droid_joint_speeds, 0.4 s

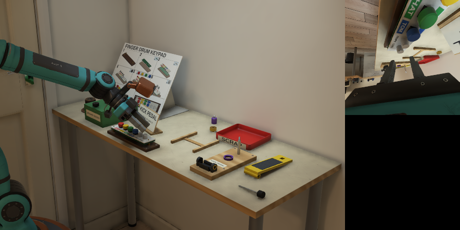R joints 20 -18 132 -51 39 76, 495 -279 82, 34 -65 -68, 89 46 1, 38. Base. Camera -677 -1452 737, 71 62 -35, 66 -75 -1

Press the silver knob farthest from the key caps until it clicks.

[-0.11, -0.15, -0.15, 0.20, 0.28, -0.23, 0.45, 0.000, 0.000, 0.000]
